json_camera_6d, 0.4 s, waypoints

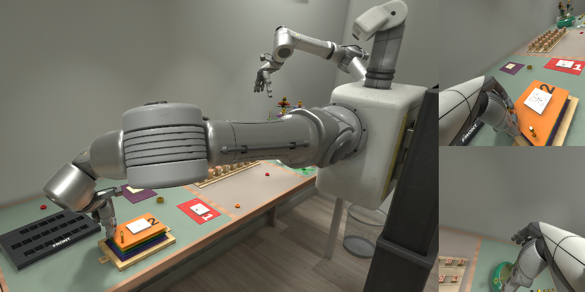R 198 -247 1356, -5 93 37, -31 -36 88, 104, tips 9 -10 133, 25 112 135, 7 113 135, -11 113 131. L -283 222 794, 19 88 43, 28 37 -89, 3, tips 17 -36 122, 19 -63 124, 7 -48 73, -11 -44 66. Base. Camera 569, 5 -93 -36
{"right": {"position": [0.198, -0.247, 1.356], "rotation": [-0.949, 0.070, -0.308, -0.312, -0.362, 0.878], "gripper": 0.104, "thumb": [0.009, -0.010, 0.133], "index": [0.025, 0.112, 0.135], "middle": [0.007, 0.113, 0.135], "ring": [-0.011, 0.113, 0.131]}, "left": {"position": [-0.283, 0.222, 0.794], "rotation": [0.939, -0.291, 0.181, 0.285, 0.365, -0.886], "gripper": 0.003, "thumb": [0.017, -0.036, 0.122], "index": [0.019, -0.063, 0.124], "middle": [0.007, -0.048, 0.073], "ring": [-0.011, -0.044, 0.066]}, "base": [0.000, 0.000, 0.000]}

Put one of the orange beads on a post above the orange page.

{"right": {"position": [0.198, -0.247, 1.356], "rotation": [-0.949, 0.069, -0.309, -0.312, -0.361, 0.878], "gripper": 0.104, "thumb": [0.009, -0.010, 0.133], "index": [0.025, 0.112, 0.135], "middle": [0.007, 0.113, 0.135], "ring": [-0.011, 0.113, 0.131]}, "left": {"position": [-0.284, 0.222, 0.793], "rotation": [0.939, -0.291, 0.182, 0.285, 0.365, -0.886], "gripper": 0.006, "thumb": [0.017, -0.034, 0.122], "index": [0.019, -0.066, 0.124], "middle": [0.007, -0.047, 0.074], "ring": [-0.011, -0.044, 0.066]}, "base": [0.000, 0.000, 0.000]}
